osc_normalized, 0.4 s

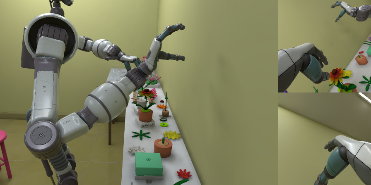R 534 -471 585, 95 -20 23, -27 -19 94, 119, tips 21 -14 152, 34 129 154, 9 130 154. L 517 12 323, 34 -43 -84, -52 66 -54, 27, tips 22 -34 153, 34 -81 155, 9 -81 155. Camera 31 -1378 692, 32 89 -31, 95 -32 4

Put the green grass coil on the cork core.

[0.051, 0.690, -0.455, -0.235, 0.300, 0.626, -1.00, 0.000, 0.000, 0.000, 0.000, 0.000, 0.000, 0.000, 0.000, 0.000, 0.000, 0.000, 0.000, 0.000, 0.000, 0.000, 0.56, 0.000, 0.000, 0.000, 0.000, 0.000, 0.000, 0.000, 0.000, 0.000]
